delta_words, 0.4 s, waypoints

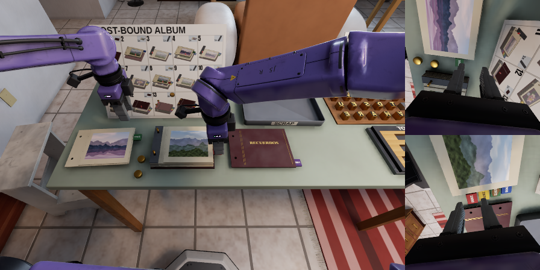R 47 479 322, 12 99 0, 0 0 100, 35. L -236 444 419, 0 100 0, -1 0 100, 33. Base. Head 4 53. Camera 545, 0 80 60, 100 0 0

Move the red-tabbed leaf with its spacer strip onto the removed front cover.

R left 1 down 27 tipaway 0 L right 0 tipaway 0 B500500500 E500500
